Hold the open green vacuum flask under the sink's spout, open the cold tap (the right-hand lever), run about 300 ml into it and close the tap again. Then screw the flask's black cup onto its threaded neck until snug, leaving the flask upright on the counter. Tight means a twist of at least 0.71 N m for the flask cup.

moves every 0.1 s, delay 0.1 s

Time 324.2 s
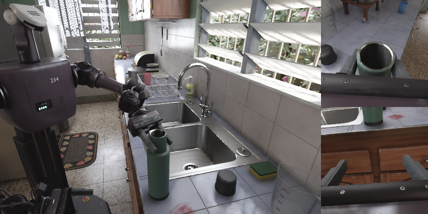C524 R440643367594525525525500403110e324573329 L501590376557543430423500436055e464590498

hold
hold
hold
hold
L500500501
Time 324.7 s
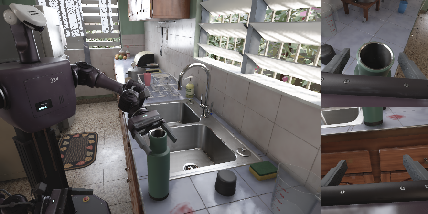C524 R440643367594525525525500403110e324573329 L501590376557543430423500436095e464590498

hold
hold
hold
L499499502
L496498506
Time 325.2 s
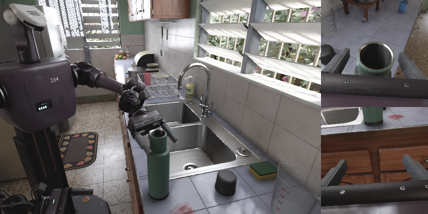C524 R440643367594525525525500403110e324573329 L501590376557543430423500436095e464590498

L493497511
L487495521
L481493531500499499500e498502521
L488493536500498500500e499499524
L500495537501497501500
